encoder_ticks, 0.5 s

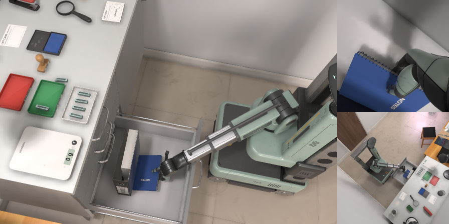R joints -35 69 112 112 -8 -62 -141, 596 317 244, 73 -2 -68, -68 -2 -73, 12, tips 14 31 124, 21 57 126, 5 58 126, -13 59 122. Torso joints 177. Camera 527 836 2037, 3 -45 -89, -98 -19 6
1644,2833,112,112,1958,1341,444,12,14,31,124,21,57,126,5,58,126,-13,59,122,177

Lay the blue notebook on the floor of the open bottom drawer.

1662,2829,119,119,2004,1321,402,43,14,18,124,20,81,124,4,77,125,-12,78,120,177
